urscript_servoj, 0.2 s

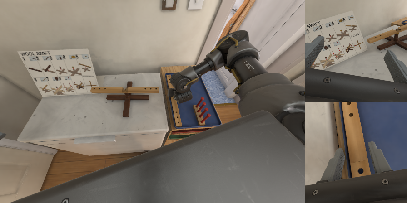R joints 86 34 -126 122 -72 -68 19, 515 -311 906, 70 -19 -69, -26 -97 0, 45. L joints -25 48 56 116 -58 29 -144, 410 480 1144, 77 -63 -8, -61 -68 -41, 110. Torso joints 802. Base. Head -19 57. Camera 117 -22 1485, 52 -18 -84, -32 -95 0
servoj([1.5036, 0.5982, -2.2069, 2.1371, -1.2599, -1.1791, 0.3328]) # right
rq_move(152) # right
servoj([-0.4352, 0.8420, 0.9807, 2.0205, -1.0044, 0.5052, -2.5206]) # left
rq_move(0) # left
set_torso([0.802])
set_base([0.000, 0.000, 0.0000])
set_head([-0.3272, 0.9937])

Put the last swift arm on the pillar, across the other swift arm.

servoj([1.4972, 0.5968, -2.2045, 2.1248, -1.2481, -1.1790, 0.3221]) # right
rq_move(161) # right
set_base([0.000, 0.000, 0.0001])
